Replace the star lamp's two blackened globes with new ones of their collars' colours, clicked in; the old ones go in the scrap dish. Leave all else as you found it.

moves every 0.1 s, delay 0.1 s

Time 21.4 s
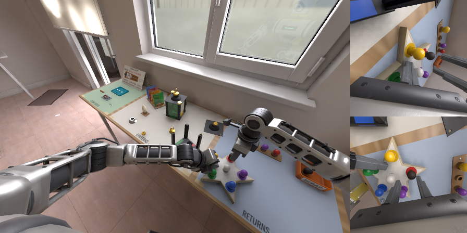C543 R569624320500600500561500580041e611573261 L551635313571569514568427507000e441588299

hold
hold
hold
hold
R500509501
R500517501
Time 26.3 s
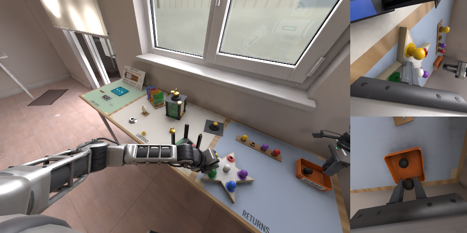C543 R659627303503598480561514578026e622560253 L551635313571569514568427507000e441588299

R500502501
hold
R500502501
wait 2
R501512499
R501522497
R501525495
R502522496
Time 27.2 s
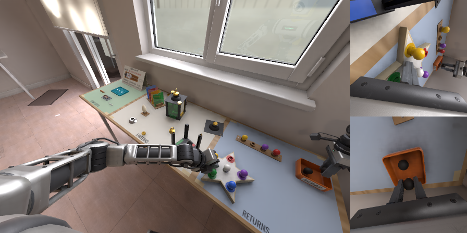C543 R659631303503598480561514578026e621561254 L551635313571569514568427507000e441588299

R502516498
R501511499500500500510
hold
hold
hold
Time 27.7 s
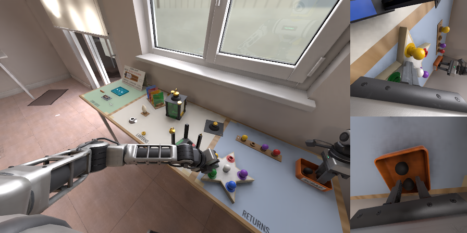C543 R659639301503598480561514578036e619564255 L551635313571569514568427507000e441588299

R501500501
R500492503
R499482505e507490497
R495472512502500500500
R488469518504500501505
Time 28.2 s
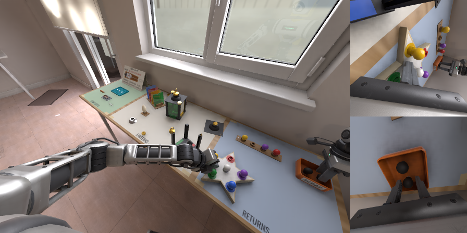C543 R659634302503598480561514578036e621562254 L551635313571569514568427507000e441588299

R477480526505500501500
R468494532506500501500
R462502536507500501500
R462503535507500501500
R463504534506500502500
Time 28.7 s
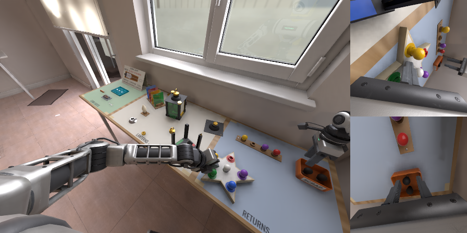C543 R645625316502600490561507579041e621561254 L551635313571569514568427507000e441587299

R465506532506500502500
R475509524505500501500
R486511514503500500500
R494508507
R498504503
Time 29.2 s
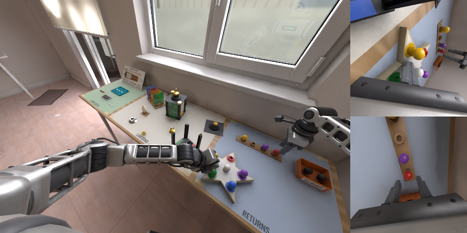C543 R630628329500600500561500579041e617564260 L551635313571569514568427507000e441587299

hold
hold
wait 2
R501501500
hold
R501502500
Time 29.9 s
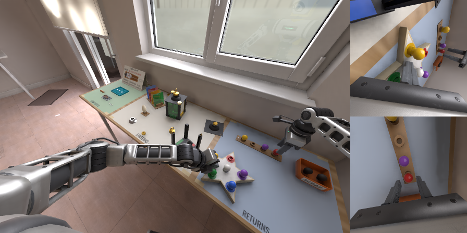C543 R629629330500600500561500579041e616565260 L551635313571569514568427507000e441587299

hold
hold
R501509501
R501516501
R500520501
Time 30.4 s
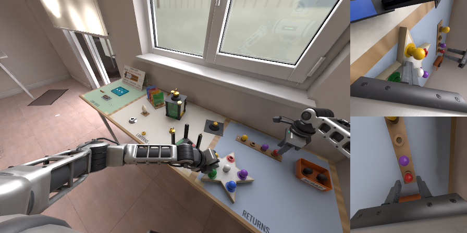C543 R630630330500600500561500579041e616565260 L551635313571569514568427507000e441588299

R501518501
R501513501
R501508500
hold
hold
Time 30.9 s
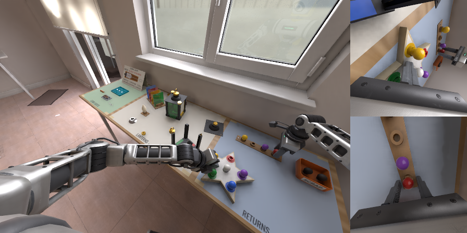C543 R630638330500600500561500579041e614568261 L551635313571569514568427507000e440587299

R500501501500500500460
hold
R501501501
hold
R501500501
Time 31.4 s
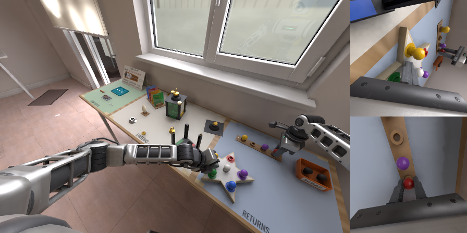C543 R630638330500600500561500579026e614568261 L551635313571569514568427507000e441587299

R500492501
R500482501
R496470500e511488493
R489463499500500501500e513485490
R472471497
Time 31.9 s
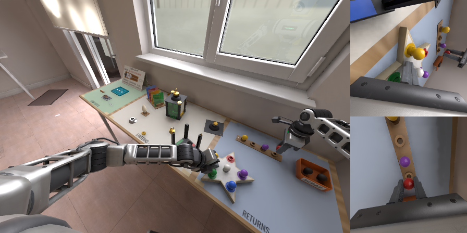C543 R628628330501600500561499579026e616565260 L551635313571569514568427507000e440587299

R457485494
R449495493
R448498493
R447499493
R448498494
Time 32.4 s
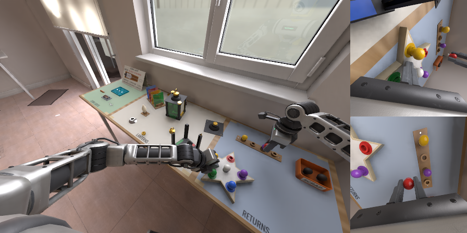C543 R604621326500600500561499579026e619565255 L551635313571569514568427507000e441588299

R448498494
R448499494
R449502494
R453505494e487508512
R468512496
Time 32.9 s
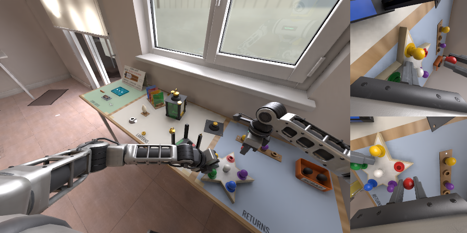C543 R576620322500600500561500579026e614570259 L551635313571569514568427507000e441588299

R484516499
R494513500
hold
hold
hold
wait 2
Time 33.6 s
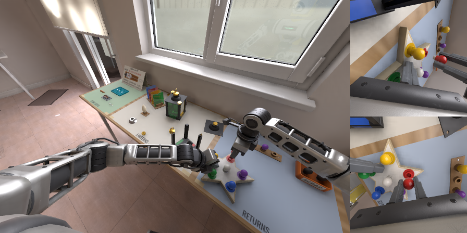C543 R569625321500600500561500579026e610573262 L551635313571569514568427507000e441588299

hold
R501509501
R501517501
R501518501
R500515501
R500512501
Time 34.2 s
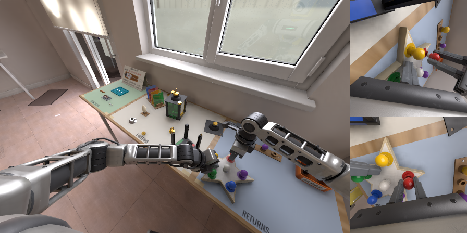C543 R570630321500600500561500579026e609574261 L551635313571569514568427507000e441588299

R500510500
R501509500
R501509501
R501512501500500500500
R501514500
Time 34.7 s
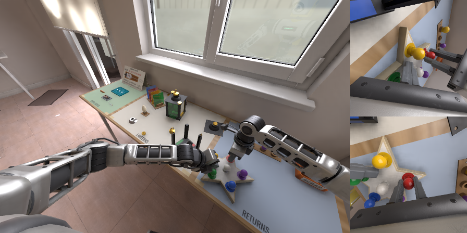C543 R570633322500600500561500579026e609576261 L551635313571568514568427507000e441588299

R501515500
hold
hold
R501508501
R501503501
R501500501
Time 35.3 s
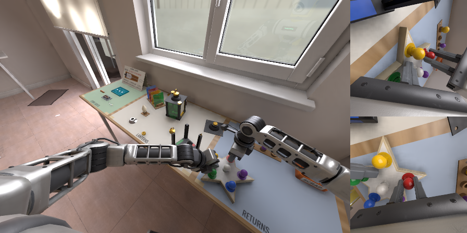C543 R570633321500600501561500580026e609576261 L551635313572568514568427507000e441588299

R501499501
R501498501
hold
hold
R501499501
R501500501500500500515
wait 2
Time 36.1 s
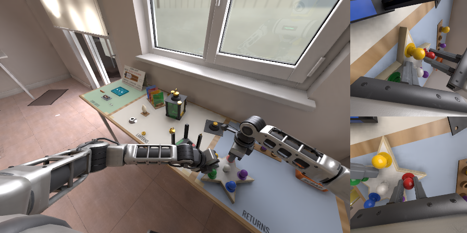C543 R570633321500600501561500579037e609576260 L551635313571569514568427507000e441588299

R500502500
R500501500 L498514500
R500495500 L498506500
R501486501 L498494500
R501473500 L497475500
R501464498500500500539 L496456499
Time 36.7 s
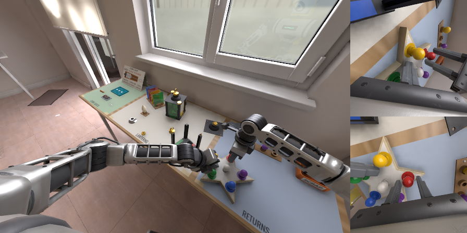C543 R569630321500600501561500579041e609575260 L550634312570571514570429508000e440587299

R506463493 L487454497
R511468489 L478460496500500500540
R511478488499500500500 L478471496500500500540
R508486491 L483481496500500500540
R505494495 L491492498500500500539
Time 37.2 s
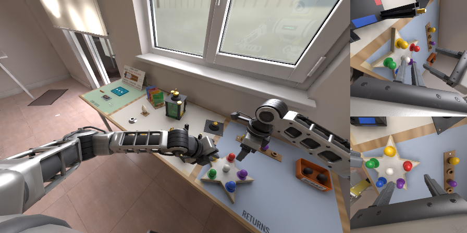C543 R573613317500600501561500580080e614569259 L542613311569571514570429508031e432580303

hold
hold
hold
hold
hold
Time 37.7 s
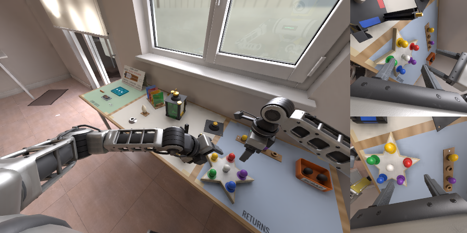C543 R574611316500600500561500579080e615568257 L540611310569571514570429508070e430578303

hold
hold
R499500500 L500500500
hold
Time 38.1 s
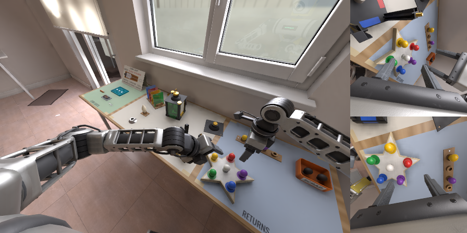C543 R574612316500600500561500579080e615568257 L540611310569571514570429508070e430579303

hold
hold
hold
hold
hold
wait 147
done
